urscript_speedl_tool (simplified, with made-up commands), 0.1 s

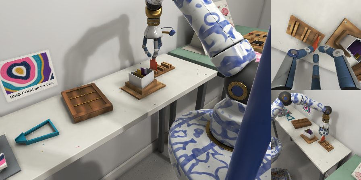R 75 383 980, 0 100 1, -75 0 -66, 18, tips 0 -16 147, 15 9 147, -15 8 147. Base. Camera 492, -2 51 86, 100 4 0

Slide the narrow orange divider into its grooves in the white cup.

speedl(in_tool([-0.003, 0.000, 0.039, 0.00, 0.00, 0.00]), a=5)
rq_move(237)
set_thumb([0.000, 0.019, 0.000])
set_index([-0.018, -0.011, 0.001])
set_middle([0.019, -0.005, 0.001])
set_base([0.000, 0.000, 0.00])
